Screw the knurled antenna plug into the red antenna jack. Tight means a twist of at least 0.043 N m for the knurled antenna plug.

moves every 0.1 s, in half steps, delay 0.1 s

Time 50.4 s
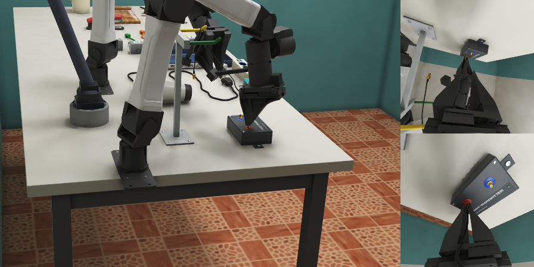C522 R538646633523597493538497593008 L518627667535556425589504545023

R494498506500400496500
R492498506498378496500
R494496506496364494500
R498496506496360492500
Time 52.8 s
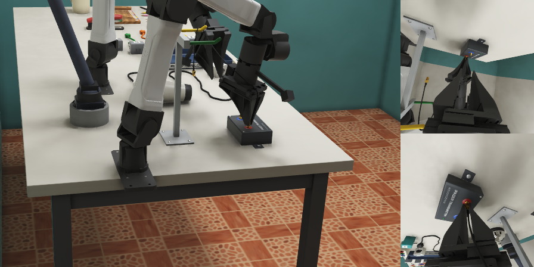C522 R537646634487598516436505423008 L517627667535556425589504545023

R502498496506634500500
R504496492506640502500
R504498492508642504500
R502498492508642504500
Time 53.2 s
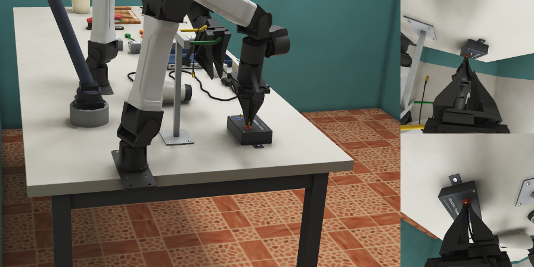C522 R537646634503597524401506487008 L517627667535556425589504545023

R502498492508642504500
R502498492506642504500
R502500494504642504500
R504502494502642504500
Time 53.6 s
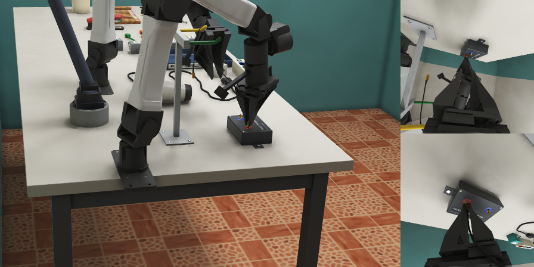C522 R538646633519596519424502564008 L517627667535556425589504545023

R504502494502640504500
R502500494502636506500
R502500494502620504500
R502500494500596502500
